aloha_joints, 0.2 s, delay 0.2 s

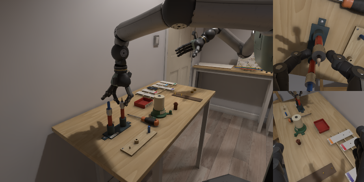R joints 9 59 14 133 -69 6 164, 486 -208 1116, 49 71 -51, 84 -55 4, 126, tips 0 -75 145, 23 74 147, 0 74 147, -23 74 147. L joints 97 33 -112 62 -76 13 120, 651 323 937, 1 1 -100, -100 -1 -1, 26, tips 0 23 145, 23 -99 132, 0 -21 146, -23 -99 132. Torso joints 765. Base. Camera 250 885 1238, 47 -82 -34, -87 -49 -1
[1.689, 0.575, -1.952, 1.081, -1.330, 0.224, 2.096, 0.21, 0.000, 0.023, 0.145, 0.023, -0.099, 0.132, 0.000, -0.021, 0.146, -0.023, -0.099, 0.132, 0.150, 1.035, 0.241, 2.316, -1.211, 0.102, 2.870, 1.00, 0.000, -0.075, 0.145, 0.023, 0.074, 0.147, 0.000, 0.074, 0.147, -0.023, 0.074, 0.147, 0.765, 0.000, 0.000, 0.000]

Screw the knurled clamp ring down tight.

[1.693, 0.577, -1.966, 1.091, -1.316, 0.231, 2.039, 0.05, 0.000, 0.018, 0.145, 0.023, -0.102, 0.129, 0.000, -0.016, 0.146, -0.023, -0.102, 0.130, 0.148, 1.034, 0.242, 2.315, -1.211, 0.101, 2.868, 1.00, 0.000, -0.075, 0.145, 0.023, 0.074, 0.147, 0.000, 0.074, 0.147, -0.023, 0.074, 0.147, 0.765, 0.000, 0.000, 0.000]
